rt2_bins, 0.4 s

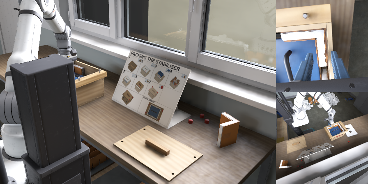R 448 -419 175, 0 0 -100, -5 100 0, 33. Base. Camera -802 320 758, 63 -64 -44, -71 -70 1

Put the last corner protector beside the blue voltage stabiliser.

0 103 121 151 128 126 113 149 128 128 128
